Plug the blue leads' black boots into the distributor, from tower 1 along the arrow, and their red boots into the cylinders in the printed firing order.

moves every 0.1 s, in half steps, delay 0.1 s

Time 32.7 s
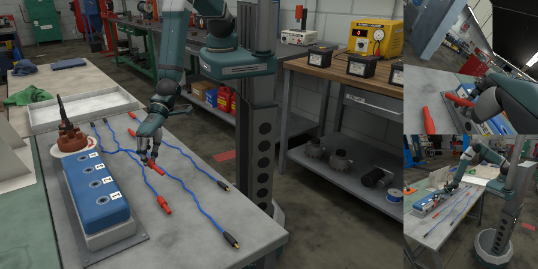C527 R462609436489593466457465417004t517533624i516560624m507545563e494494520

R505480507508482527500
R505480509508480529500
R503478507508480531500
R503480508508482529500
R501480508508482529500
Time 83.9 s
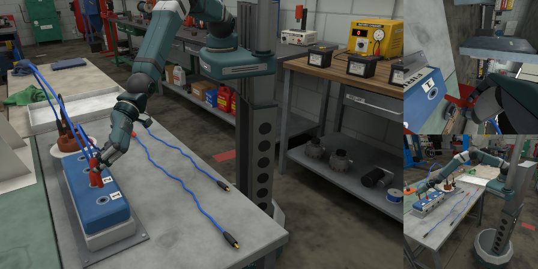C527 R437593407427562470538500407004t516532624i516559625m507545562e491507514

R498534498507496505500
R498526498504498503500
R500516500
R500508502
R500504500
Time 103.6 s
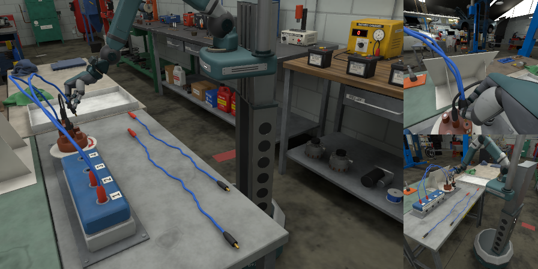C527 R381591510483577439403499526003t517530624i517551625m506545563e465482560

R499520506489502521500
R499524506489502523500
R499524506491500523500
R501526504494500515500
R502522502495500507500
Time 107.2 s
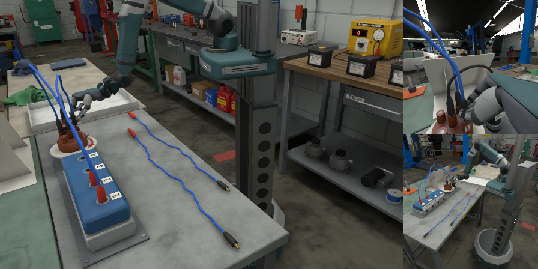C527 R380603512467565432406481528006t517527625i516552626m506545563e456496556

R502526500
R502526500
R504530501
R504536501
hold
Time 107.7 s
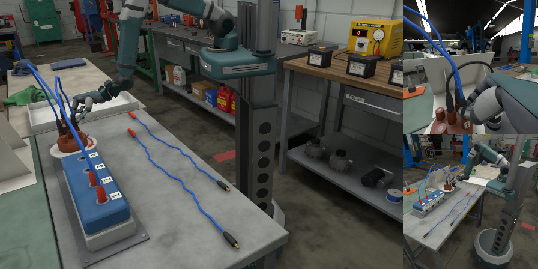C527 R380606512466564431406480528003t521530624i517552626m506545563e454499555

R500522498
R496508497
R494496497
R494492497500500498500
R494492499
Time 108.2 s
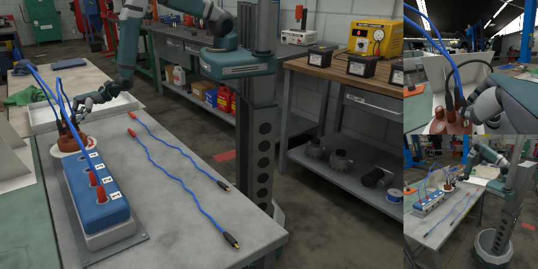C527 R380607512467565432406481528004t520529624i517552626m506545563e454499556

hold
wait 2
R496496497t501521493i504479490
R496498497t499500500i500499500
Rt500498500i500502500
R496498499t500497500i500504500
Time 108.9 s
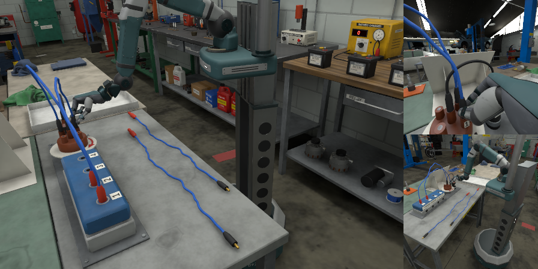C527 R380606512467565432406481528007t519527625i516553626m506545563e454498556

Rt499492499i498515499m500499503
R498496500t497481499i498531499m500500506
R503484505500500500500t496481499i499531498m500499504
R506468513500502500500t497492500i500516499m500499507
R509448521t498503500i500502499m500500506
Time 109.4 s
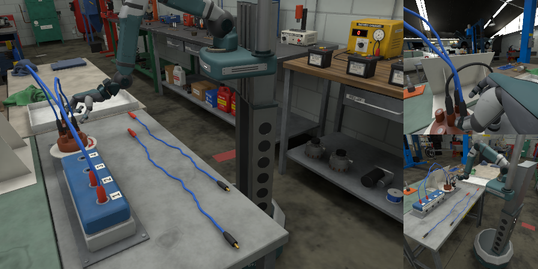C527 R380604513466565432406481528039t516509624i515581625m506544568e455497556

R512432526500504500500i500496500
R518424531500504500500m500500503
R525420538500504498500
R537424550503506494500m500500501
R551434556503506492500
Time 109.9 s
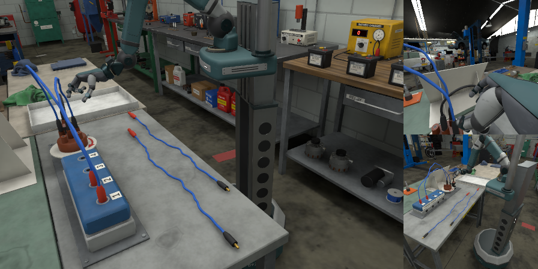C527 R385585521464565433407482532032t515514624i515579625m506543574e465481563

R570454546503504490500
R585472526502500488500
R589490488501492490500
R586502452503484492500
R581510431501480494500
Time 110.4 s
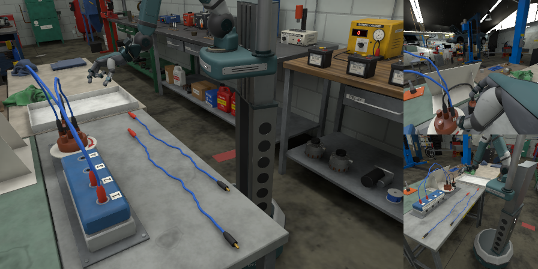C527 R406576527471570434405489531032t515514624i515579625m506544574e482465570

R577512424501478496500
R578510422501476496500
R578510420501476496500
R578510420500476498500
R580512421500476498500
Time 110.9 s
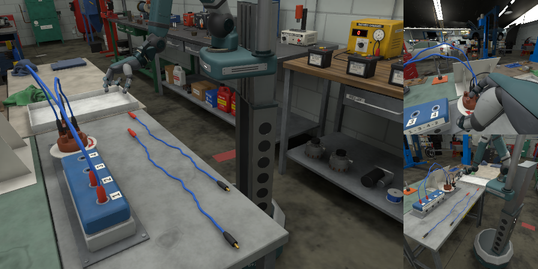C527 R427579508487571431401492510032t515514624i515579625m506544574e488464563

R582516423501476496500
R581518425501476496500
R583520427501476496500
R585522429500476498500
R586526434500476498500
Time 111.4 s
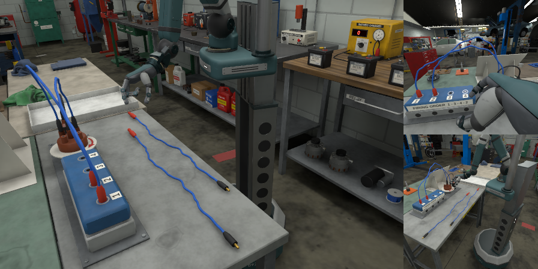C527 R448583488505572431401495488032t515514624i515579625m506544574e492466553

R586530436500476498500
R588534438501476496500
R589536440503476496500
R589538444502476498500
R588540448500478498500
